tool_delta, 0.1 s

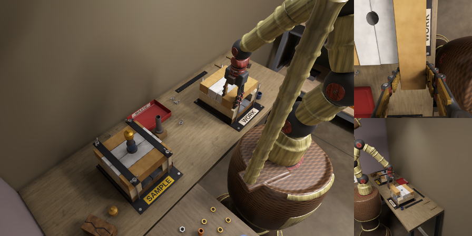R 259 808 847, 0 100 0, 72 0 -69, 56. Base. Camera 981, 0 74 67, 100 0 0

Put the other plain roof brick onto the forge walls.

R500499505500501500488 B500500500
